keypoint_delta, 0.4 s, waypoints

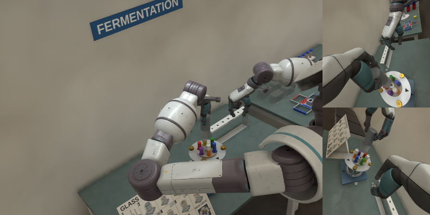R 282 1048 1445, 0 100 0, -100 0 8, 17, tips 22 32 153, 23 84 155, 9 54 93. L 96 974 1332, 0 100 0, -21 0 -98, 38, tips 21 -29 153, 34 -87 155, 8 -86 154. Base. Camera 1378, -7 55 83, 99 12 0

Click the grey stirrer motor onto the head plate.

R501500500494500500503500499t500500500i500500500m500501500 L501510501505500516499500487t503461487i497521494m500517493 B500500500
